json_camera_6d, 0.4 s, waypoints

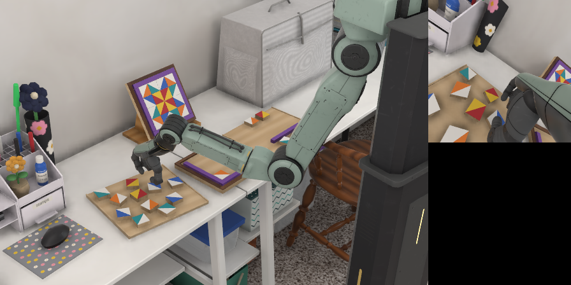R -208 112 2151, 0 85 53, -63 -41 66, 26, tips 22 25 129, 22 88 131, 8 52 89, -13 49 80. Base. Camera 1283, 1 -85 -53
{"arm": {"position": [-0.208, 0.112, 2.151], "rotation": [-0.776, 0.331, -0.537, -0.631, -0.413, 0.657], "gripper": 0.026, "thumb": [0.022, 0.025, 0.129], "index": [0.022, 0.088, 0.131], "middle": [0.008, 0.052, 0.089], "ring": [-0.013, 0.049, 0.080]}, "base": [0.000, 0.000, 0.000]}

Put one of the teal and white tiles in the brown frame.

{"arm": {"position": [-0.335, 0.141, 2.132], "rotation": [-0.826, 0.289, -0.483, -0.563, -0.443, 0.698], "gripper": 0.026, "thumb": [0.022, 0.025, 0.129], "index": [0.022, 0.088, 0.131], "middle": [0.008, 0.052, 0.089], "ring": [-0.013, 0.049, 0.079]}, "base": [0.000, 0.000, 0.000]}
